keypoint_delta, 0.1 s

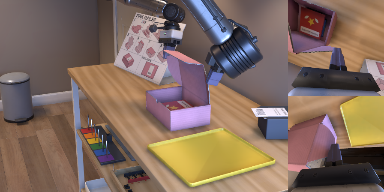R 221 457 1403, -32 94 11, 22 19 -96, 0. L 90 457 1734, -16 94 -30, -50 19 84, 0. Base. Camera 645, 0 34 94, 100 1 0

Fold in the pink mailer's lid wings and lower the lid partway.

R490510494484485527482490528 L490509497504491469504487470 B500500500
